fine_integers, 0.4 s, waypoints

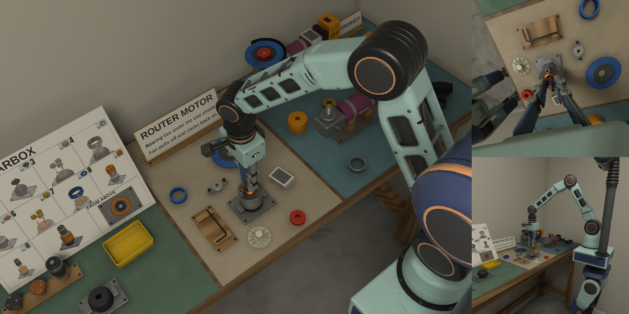R 478 131 112, 0 0 -100, 100 -2 0, 21. Base. Camera -111 485 1118, 53 -30 -80, -59 -80 -10
47775,13093,11246,22464,21961,-90,2068,0,0,0

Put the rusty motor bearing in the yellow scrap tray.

48169,15294,15246,22517,21831,-41,0,17,26,0
